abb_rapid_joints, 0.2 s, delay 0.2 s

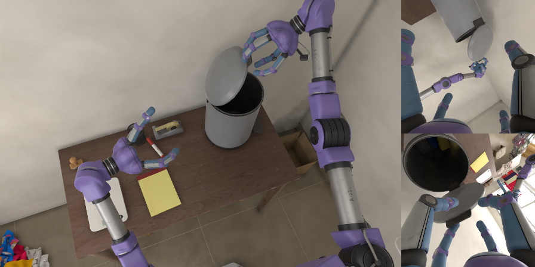R joints 90 23 29 123 -161 -13, 757 -370 567, 16 68 -71, -1 72 69, 70, tips 0 -45 179, 45 0 179, 0 44 178, -45 0 179. L joints 39 6 86 122 -106 -95, 673 41 476, 11 -99 -8, 96 13 -25, 171, tips 0 116 177, 140 0 161, 0 -75 179, -140 0 161. Camera 197 173 1434, 40 -24 -89, -48 -88 2
T_ROB_R: MoveAbsJ [90.4,23.5,28.9,122.5,-161.4,-13.0], vmax, fine, tool0;
T_ROB_R: g_MoveTo 69.6;
T_ROB_R: Set_thumb [0.0,-44.9,179.1];
T_ROB_R: Set_index [44.6,0.3,179.2];
T_ROB_R: Set_middle [-0.3,44.3,178.5];
T_ROB_R: Set_ring [-45.0,-0.1,179.1];
T_ROB_L: MoveAbsJ [39.4,6.3,86.3,122.5,-106.2,-95.5], vmax, fine, tool0;
T_ROB_L: g_MoveTo 171.2;
T_ROB_L: Set_thumb [0.0,115.9,176.7];
T_ROB_L: Set_index [140.1,0.0,161.0];
T_ROB_L: Set_middle [0.5,-74.9,179.0];
T_ROB_L: Set_ring [-139.8,0.0,160.6];

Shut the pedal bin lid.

T_ROB_R: MoveAbsJ [74.7,31.9,41.4,131.3,-150.5,-12.8], vmax, fine, tool0;
T_ROB_R: Set_thumb [0.0,-44.8,179.1];
T_ROB_R: Set_index [45.1,0.3,179.6];
T_ROB_R: Set_middle [-0.3,44.6,178.6];
T_ROB_R: Set_ring [-44.8,-0.5,179.2];
T_ROB_L: MoveAbsJ [39.4,6.3,86.3,122.5,-106.3,-95.5], vmax, fine, tool0;
T_ROB_L: g_MoveTo 171.3;
T_ROB_L: Set_thumb [0.0,115.8,176.8];
T_ROB_L: Set_index [139.5,0.0,161.3];
T_ROB_L: Set_middle [0.5,-75.2,179.0];
T_ROB_L: Set_ring [-140.2,0.0,160.2];
